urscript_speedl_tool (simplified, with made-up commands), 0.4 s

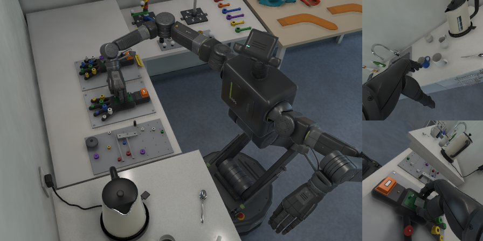R -232 1330 1191, 3 100 -4, 32 -5 -95, 28, tips 15 25 124, 24 68 125, 6 69 125, -11 43 56, -22 42 51. L 356 1050 481, 0 100 0, 83 0 55, 96, tips 15 12 123, 21 -106 124, 4 -106 125, -13 -107 122, -28 -104 102. Base. Camera 2250, 3 78 62, 100 -4 0

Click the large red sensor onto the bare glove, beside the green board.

right: speedl(in_tool([0.000, 0.000, -0.011, 0.00, 0.00, 0.00]), a=5)
right: rq_move(160)
right: set_thumb([0.000, -0.007, 0.002])
right: set_index([0.000, 0.005, 0.000])
right: set_middle([0.000, 0.006, 0.000])
right: set_ring([0.002, -0.006, 0.011])
right: set_little([0.002, -0.004, 0.012])
left: speedl(in_tool([0.000, 0.000, 0.000, 0.00, 0.00, 0.00]), a=5)
left: rq_move(0)
left: set_thumb([0.000, 0.000, 0.000])
left: set_index([0.000, 0.000, 0.000])
left: set_middle([0.000, 0.000, 0.000])
left: set_ring([0.000, 0.000, 0.000])
left: set_little([0.000, 0.000, 0.000])
set_base([0.000, 0.000, 0.000])
